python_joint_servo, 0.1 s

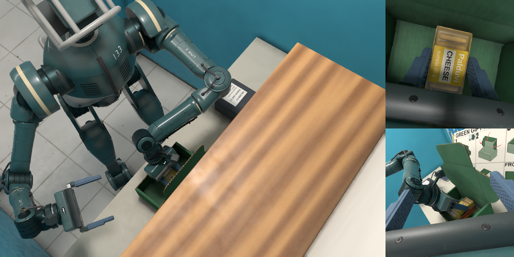R joints 28 40 3 102 -63 76 -34, 471 -212 282, 24 97 -7, 94 -25 -23, 110. L joints 83 13 -97 103 -129 94 108, 473 10 61, 51 15 -85, 28 -96 0, 51. Torso joints 340. Base. Camera 924 -143 1362, -40 21 -89, 58 82 -6
right.servo_j([0.495, 0.698, 0.054, 1.784, -1.094, 1.335, -0.601])
right.gripper.move(0.110)
left.servo_j([1.443, 0.222, -1.687, 1.799, -2.259, 1.633, 1.889])
left.gripper.move(0.051)
torso.move(0.340)
base.move(0.000, 0.000, 0.000)

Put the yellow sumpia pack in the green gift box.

left.servo_j([1.435, 0.221, -1.693, 1.794, -2.267, 1.627, 1.889])
left.gripper.move(0.065)
